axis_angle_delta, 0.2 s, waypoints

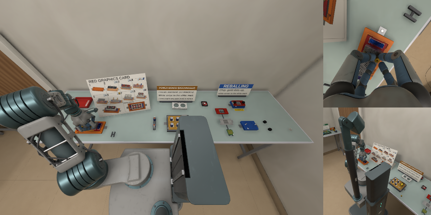R 444 -279 63, 0 0 -100, 33 94 0, 18, tips 0 -19 157, 19 0 157, 0 19 157, -19 0 157. Base. Head -90 52. Camera -60 87 747, 0 -62 -79, -100 0 0

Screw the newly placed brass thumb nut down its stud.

position: 0.0 0.0 -0.1; rotation: -0.02 0.00 1.00 30.5; gripper: 1.9; thumb: 0.0 0.0 0.0; index: 0.0 0.0 0.0; middle: 0.0 0.0 0.0; ring: 0.0 0.0 0.0
base: 0.0 0.0 0.0
